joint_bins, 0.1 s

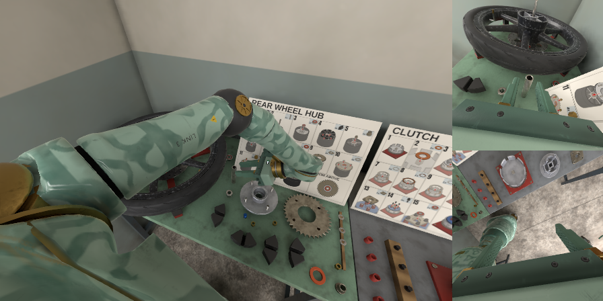R joints 26 133 -19 112 159 -97 34, 314 -477 381, 1 0 -100, 0 -100 0, 110. L joints 96 -3 -139 64 -133 135 113, 477 220 99, -20 86 -47, 98 22 -2, 34. Torso joints 332. Base. Head 35 45. Camera 135 46 570, 58 41 -71, 57 -82 0

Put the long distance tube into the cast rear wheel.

128 128 128 128 128 128 128 255 128 128 127 128 128 128 128 79 128 128 128 128 128 128
